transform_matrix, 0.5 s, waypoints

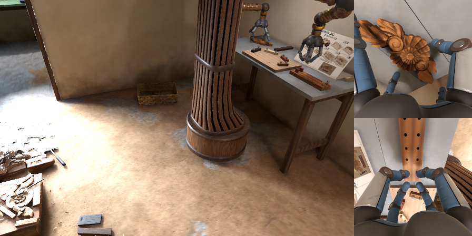R 448 -368 142, 0 0 -100, -71 70 0, 33, tips 0 -26 179, 26 0 178, 0 26 179, -26 0 179. L 659 441 49, 0 1 -100, -100 -5 0, 128, tips 0 74 179, 146 0 157, 0 -73 179, -146 0 157. Base. Camera -1059 -1568 808, 31 75 -58, 93 -37 1
right matrix: -0.700 -0.714 0.002 0.448 -0.714 0.700 -0.001 -0.368 -0.001 -0.002 -1.000 0.142; gripper: 0.033; thumb: 0.000 -0.026 0.179; index: 0.026 0.000 0.178; middle: 0.000 0.026 0.179; ring: -0.026 0.000 0.179
left matrix: 0.048 -0.999 -0.003 0.659 -0.999 -0.048 0.007 0.441 -0.007 0.003 -1.000 0.049; gripper: 0.128; thumb: 0.000 0.074 0.179; index: 0.146 0.000 0.157; middle: 0.000 -0.073 0.179; ring: -0.146 0.000 0.157
base: 0.000 0.000 0.000

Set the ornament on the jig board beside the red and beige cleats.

right matrix: -0.700 -0.714 0.002 0.446 -0.714 0.700 -0.003 -0.367 0.000 -0.003 -1.000 0.143; index: 0.026 0.000 0.179; middle: 0.000 0.027 0.179
left matrix: 0.048 -0.999 0.001 0.658 -0.999 -0.048 -0.004 0.440 0.004 -0.001 -1.000 0.038; gripper: 0.124; thumb: 0.000 0.071 0.179; index: 0.147 0.000 0.158; middle: 0.000 -0.070 0.179; ring: -0.145 0.000 0.157
